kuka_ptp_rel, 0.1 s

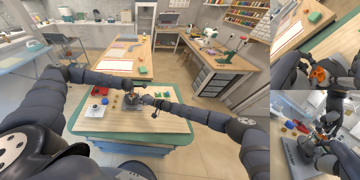R joints 71 13 -110 74 -145 -6 -140, 538 147 60, 15 48 -87, 27 82 50, 0, tips 33 78 94, 29 111 121, 5 40 64, -10 37 58, -22 37 54. L joints 87 49 -109 110 41 -71 97, 553 233 119, 0 0 -100, -93 -36 0, 6, tips 15 -32 107, 23 -59 110, 6 -46 61, -10 -43 55, -22 -42 51. Torso joints 798. Base. Head 22 46. Camera 124 29 651, 65 26 -72, 38 -93 0

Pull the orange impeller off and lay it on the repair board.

R: PTP_REL {A1 0.01, A2 -0.01, A3 -0.04, A4 -0.04, A5 0.01, A6 -0.05, A7 0.03}
L: GRIP(0.0)
